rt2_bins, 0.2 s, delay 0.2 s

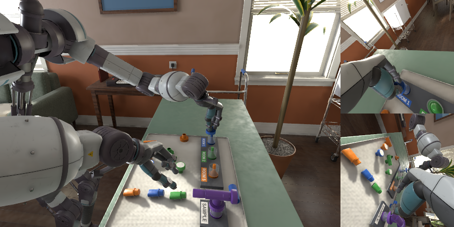R 631 -238 148, 64 -1 -77, 1 100 0, 24, tips 21 27 153, 22 89 155, 9 54 93. L 770 138 125, -2 0 -100, -60 -80 1, 9, tips 22 -42 153, 31 -69 154, 5 -73 155. Base. Camera 702 -713 592, -14 89 -43, 99 14 -3

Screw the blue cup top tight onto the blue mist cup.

0 128 128 128 128 128 128 202 128 128 128 128 128 128 128 128 128 128 128 128 126 128 129 255 127 135 130 128 124 130 128 127 129 128 128 128
